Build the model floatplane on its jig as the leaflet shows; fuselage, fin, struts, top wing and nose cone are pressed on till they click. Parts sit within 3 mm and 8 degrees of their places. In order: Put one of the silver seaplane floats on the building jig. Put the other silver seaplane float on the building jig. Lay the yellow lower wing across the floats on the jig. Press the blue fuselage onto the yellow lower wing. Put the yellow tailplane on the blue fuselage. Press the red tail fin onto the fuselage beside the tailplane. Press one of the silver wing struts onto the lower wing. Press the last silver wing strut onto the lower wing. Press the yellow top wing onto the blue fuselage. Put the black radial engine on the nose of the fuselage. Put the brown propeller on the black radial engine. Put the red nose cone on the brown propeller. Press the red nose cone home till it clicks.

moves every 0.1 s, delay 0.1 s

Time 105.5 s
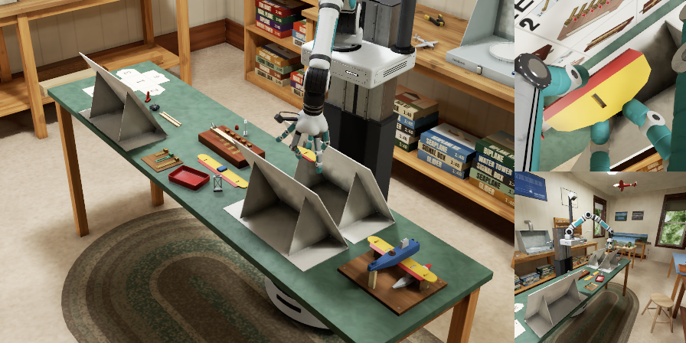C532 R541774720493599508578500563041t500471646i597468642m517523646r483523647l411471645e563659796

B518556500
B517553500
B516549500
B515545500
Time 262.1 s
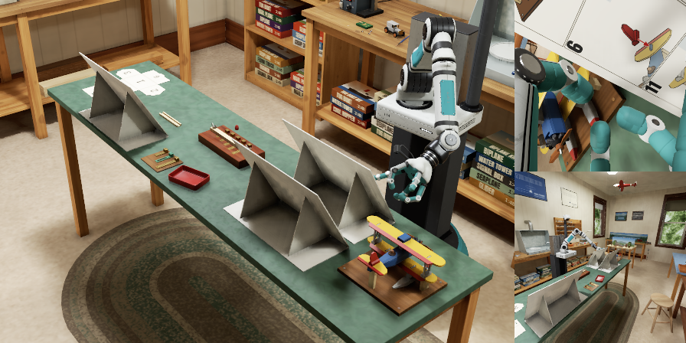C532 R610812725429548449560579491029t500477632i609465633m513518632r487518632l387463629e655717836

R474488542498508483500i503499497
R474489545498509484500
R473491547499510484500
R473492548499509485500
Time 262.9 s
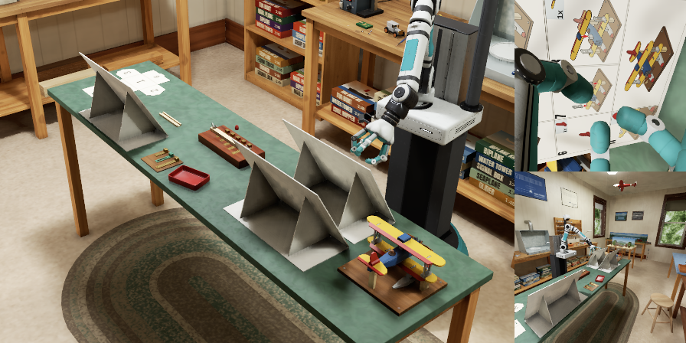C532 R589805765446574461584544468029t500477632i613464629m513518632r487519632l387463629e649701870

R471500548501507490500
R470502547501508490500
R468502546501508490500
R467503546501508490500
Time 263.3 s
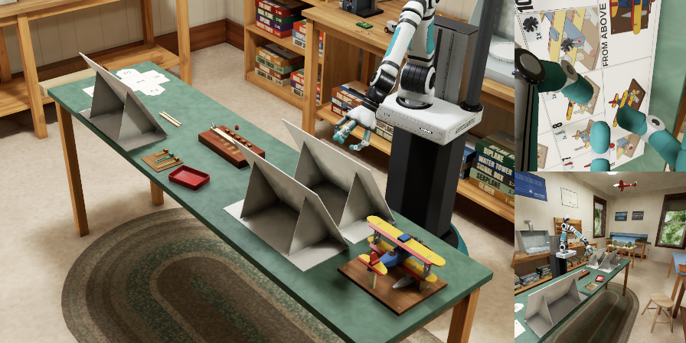C532 R577804786453582466585531458029t500477632i613464629m513518632r487519632l387463629e650699881

R465503545501508490500
R464504543502509491500
R463505542502509491500
R462506541502509491500
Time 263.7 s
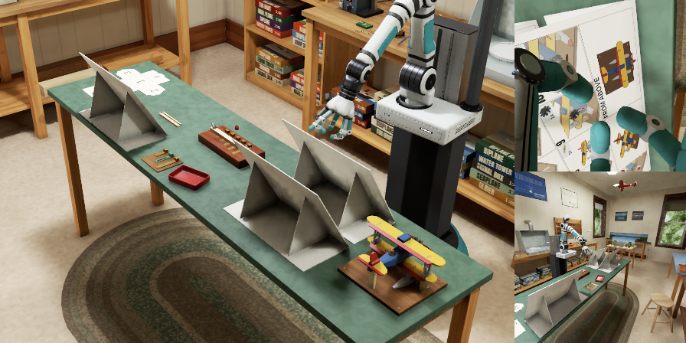C532 R563805806462588473583520448029t500477632i613464629m513518632r487519632l387463629e649699884

R461507540502509491500
R461507540502509492500
R460507540502508492500
R460508540503508493500
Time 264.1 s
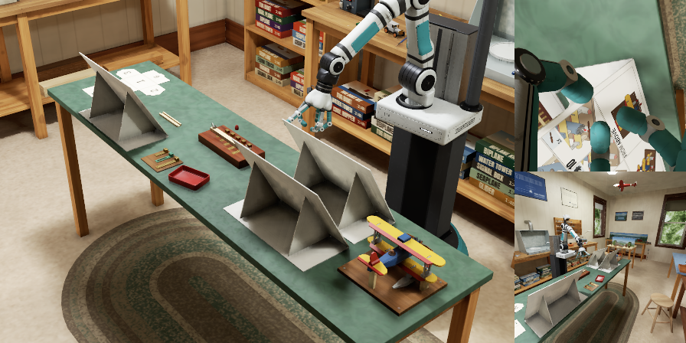C532 R546808824471593479578510438029t500477632i613464629m513518632r487519632l387463629e640700881

R460509539503508494500
R460509539503507494500
R460510539502507495500
R460511538502507495500
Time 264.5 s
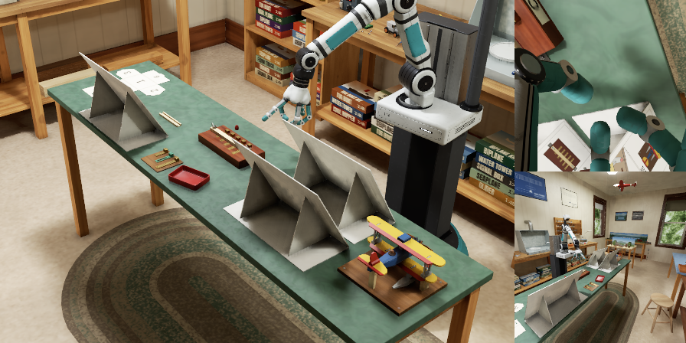C532 R530811841479597485571504430029t500477632i613464629m513518632r487519632l387463629e627704880

R460511538502506496500
R460512538502505496500
R460512538502505497500
R459513538502504497500
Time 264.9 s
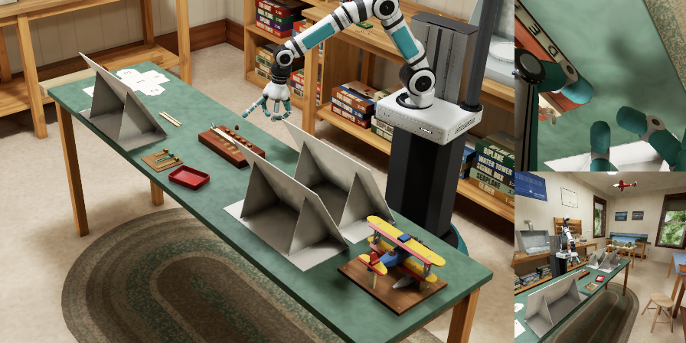C532 R513816858485598489564501424029t500477632i613464629m513518632r487519632l387463629e611711882

R460513538502504497500
R460514537502504498500
R460514537502504498500
R462513535502503498500
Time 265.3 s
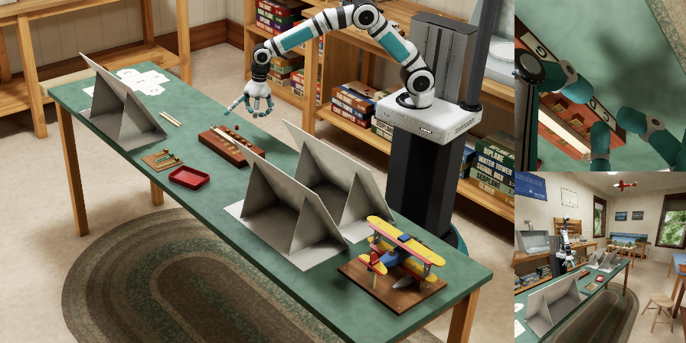C532 R496821875489599492560500420029t500477632i613464629m513518632r487519632l387463629e596722887

R467512531501503499500
R472511526501502499500
R478510521501502499500
R485511514
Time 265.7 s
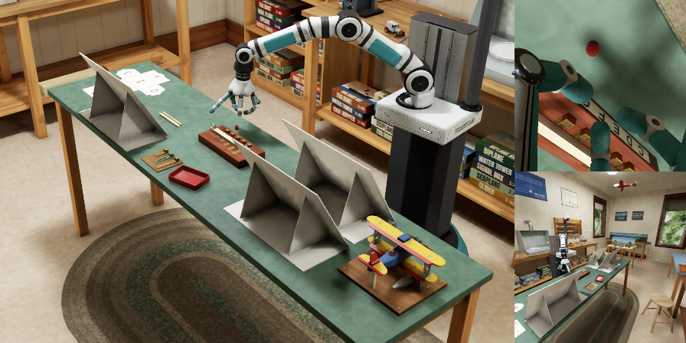C532 R482826889492600494556500417029t500477632i613464629m513518632r487519632l387463629e584736891

R493514506501501500500
R498513502
R499507500
hold
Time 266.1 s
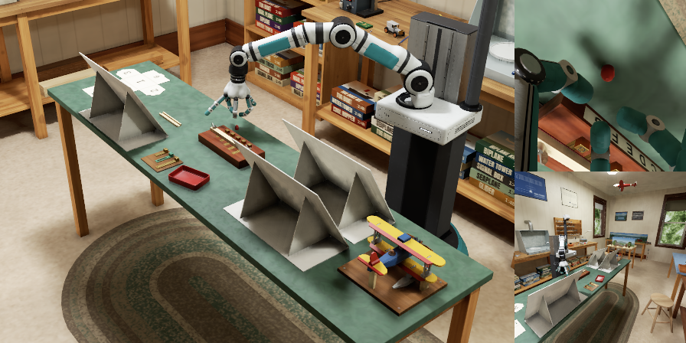C532 R478831892493600495555500416029t500477632i613464629m513518632r487519632l387463629e580742893

hold
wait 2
R498502499
hold
R498502499
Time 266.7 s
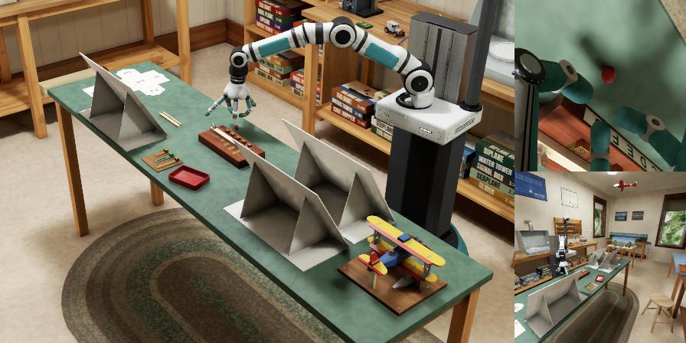C532 R478831892492600496555500416029t500477632i613464629m513518632r487519632l387463629e580742893

hold
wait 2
R501510499
R502519499
R503523499
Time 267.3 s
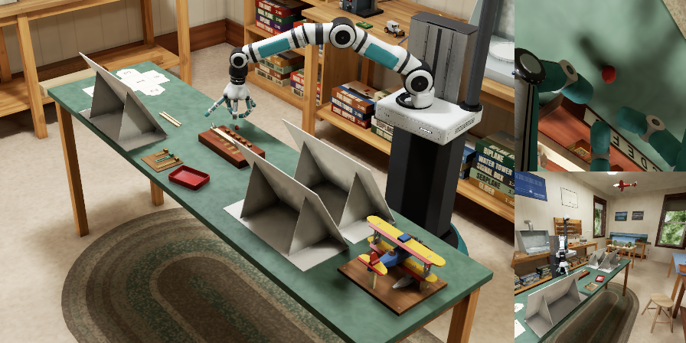C532 R478833892492600496555501416029t500477632i613464629m513518632r487518632l387463629e580742893

R502521499
R501520499
R499519499
R498516499
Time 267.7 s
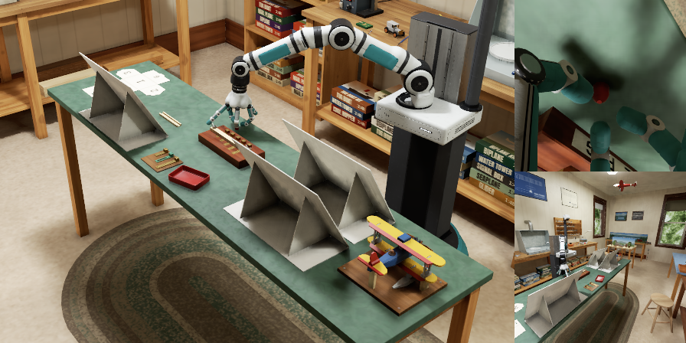C532 R480842891492600496555500416029t500477632i613464629m513518632r487519632l387463629e579744892

R498510499
R498505500499500500500
hold
hold
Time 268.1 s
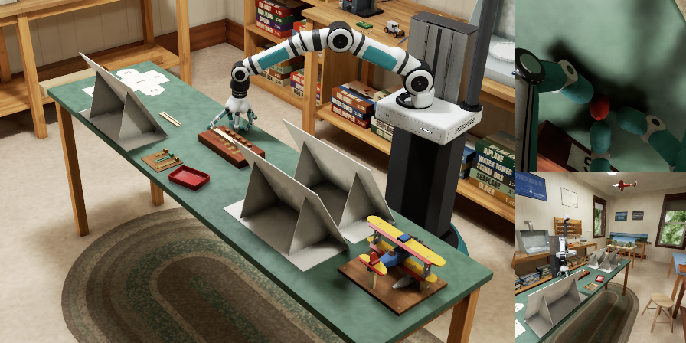C532 R480846891492600495555500417029t500477632i613464629m513518632r487519632l387463629e578746892

hold
Rt500503500m498497500r502497500
R499501500t500505500m497496500r503496500
Rm497496500
Rt500504500m497496500r503496500
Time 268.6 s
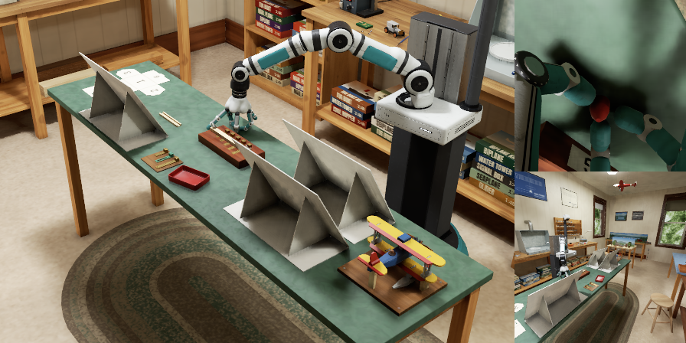C532 R480846891492600495555500417023t500481632i613464629m511515633r489516632l387463629e578746893

R499501500t500504500m497496500r503496500
Rt500504500m497496500r503496500
Rt500504500m497496500r503496500
Rt500499500m500500499r501498500
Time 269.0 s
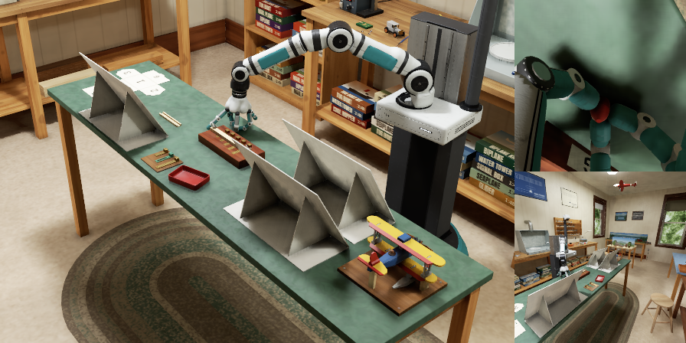C532 R480846891492600495555500417013t500485633i613464629m508512633r491512633l387463629e578746893

Rt500504496i498501502m497496496r502497496l502501502
Rt500509492i494502505m495492492r505493492l506502505
Rt500513490m493490491r507491491
Ri494502505l506502505
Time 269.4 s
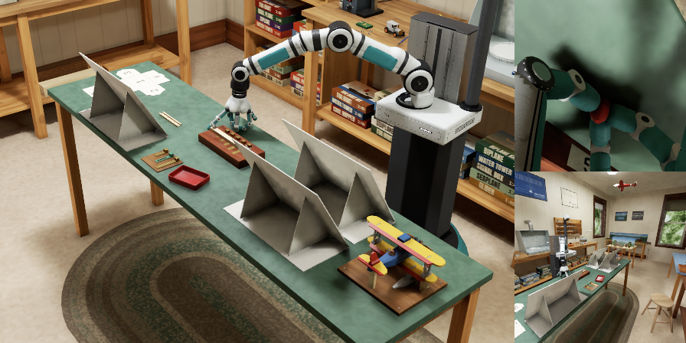C532 R480846891492600495555500416011t500486631i610465632m508511632r492510631l391465632e578746893

Ri494502505l506502505
Ri494502505l506502505
Ri494502504l506502504
Ri494502504l506502504
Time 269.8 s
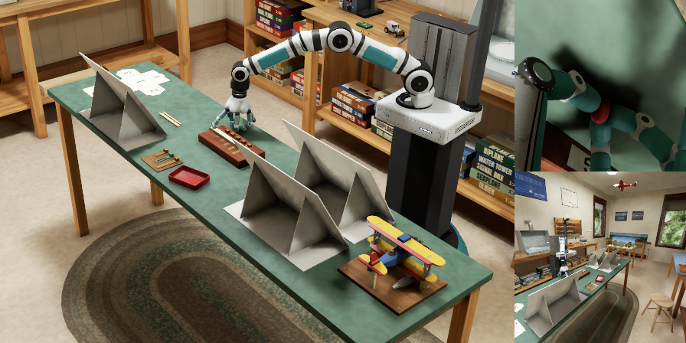C532 R480846891492600495555500416011t500486631i603467638m507511632r492511631l398467638e578746893

Ri493502504l506502504
R499496500i493502504r506492493l507502504
R499488501i493502504
R501483500i494502503
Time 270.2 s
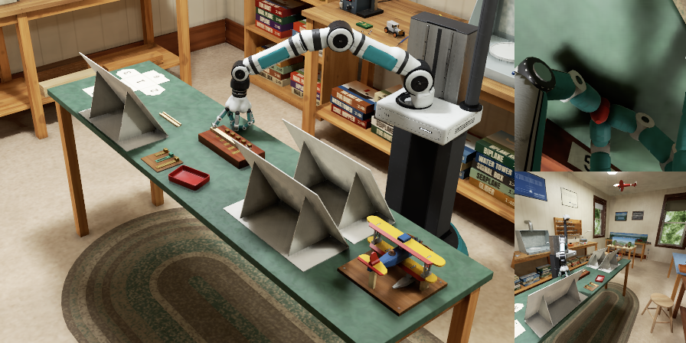C532 R480845891492600495555500417011t500486631i595469642m507511632r492511631l405469643e578746893

R505484498501500499500l503501501
R513485493501501498500
R521483488501503498500i498500501m494490491l503501501
R531480483502504497500
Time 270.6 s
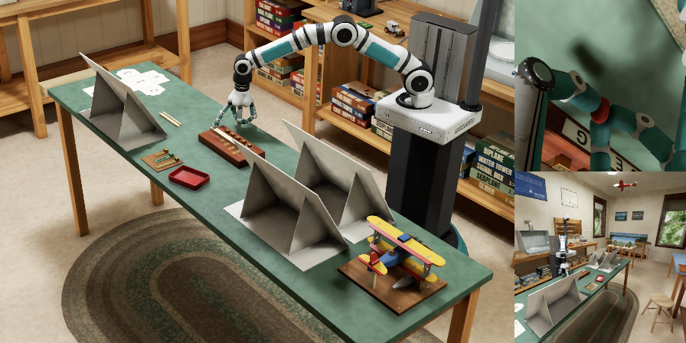C532 R484837889494600496554500416011t500486631i590471645m507511632r492511631l409470644e581740892

R539477478503504497500
R544477472
R545480466500500499500
R544484462498497500500
